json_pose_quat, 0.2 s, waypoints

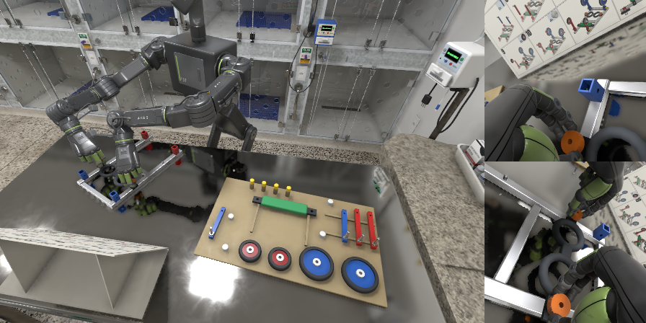R 572 -99 46, -2 0 -100, 18 98 0, 19, tips 16 26 124, 24 60 126, 6 61 126, -10 43 56, -22 42 50. L 573 90 46, 0 5 -100, -69 -72 -3, 18, tips 15 -28 124, 24 -63 125, 6 -61 125, -10 -43 56, -22 -42 51. Base. Camera 870 755 725, -61 -39 -69, -54 84 1
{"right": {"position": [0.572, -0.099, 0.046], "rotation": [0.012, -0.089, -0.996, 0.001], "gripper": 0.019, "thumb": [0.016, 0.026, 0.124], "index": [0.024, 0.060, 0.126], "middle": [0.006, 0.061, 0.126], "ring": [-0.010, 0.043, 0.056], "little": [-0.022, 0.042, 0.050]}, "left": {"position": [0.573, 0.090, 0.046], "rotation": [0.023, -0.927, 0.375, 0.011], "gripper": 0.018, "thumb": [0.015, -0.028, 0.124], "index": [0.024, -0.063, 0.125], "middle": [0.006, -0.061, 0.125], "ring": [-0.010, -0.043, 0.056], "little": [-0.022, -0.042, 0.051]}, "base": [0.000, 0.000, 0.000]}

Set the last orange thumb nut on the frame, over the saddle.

{"right": {"position": [0.572, -0.100, 0.045], "rotation": [0.013, -0.091, -0.996, 0.000], "gripper": 0.004, "thumb": [0.017, 0.044, 0.119], "index": [0.022, 0.050, 0.123], "middle": [0.006, 0.054, 0.123], "ring": [-0.011, 0.043, 0.055]}, "left": {"rotation": [0.023, -0.926, 0.376, 0.012], "gripper": 0.004, "thumb": [0.018, -0.045, 0.119], "index": [0.022, -0.051, 0.121], "middle": [0.006, -0.054, 0.122], "ring": [-0.010, -0.043, 0.055], "little": [-0.021, -0.042, 0.051]}}
